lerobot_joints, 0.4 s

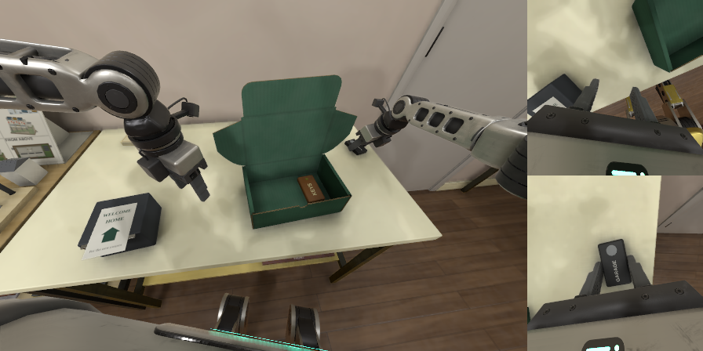R joints 82 27 -101 38 107 -52 -23, 674 -263 16, 36 21 -91, 49 -87 0, 43. L joints 120 58 -117 134 101 -75 47, 318 191 139, 2 -7 -100, -41 -91 5, 57. Torso joints 345. Base. Head 8 49. Camera 117 11 436, 65 9 -75, 14 -99 0
{"right_j1.pos": 81.7, "right_j2.pos": 27.1, "right_j3.pos": -100.6, "right_j4.pos": 38.3, "right_j5.pos": 106.6, "right_j6.pos": -52.1, "right_j7.pos": -22.5, "right_grip.pos": 39, "left_j1.pos": 120.2, "left_j2.pos": 58.4, "left_j3.pos": -116.6, "left_j4.pos": 134.1, "left_j5.pos": 100.8, "left_j6.pos": -75.3, "left_j7.pos": 47.1, "left_grip.pos": 51, "t1.pos": 345.3, "forward.pos": 0.0, "left.pos": 0.0, "turn_left.pos": 0.0, "pan.pos": 8.0, "tilt.pos": 48.8}

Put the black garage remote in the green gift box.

{"right_j1.pos": 84.0, "right_j2.pos": 28.3, "right_j3.pos": -100.4, "right_j4.pos": 40.6, "right_j5.pos": 105.7, "right_j6.pos": -53.9, "right_j7.pos": -20.9, "right_grip.pos": 34, "left_j1.pos": 120.2, "left_j2.pos": 58.5, "left_j3.pos": -116.6, "left_j4.pos": 134.2, "left_j5.pos": 100.8, "left_j6.pos": -75.3, "left_j7.pos": 47.1, "left_grip.pos": 51, "t1.pos": 345.3, "forward.pos": 0.0, "left.pos": 0.0, "turn_left.pos": 0.0, "pan.pos": 8.0, "tilt.pos": 48.8}
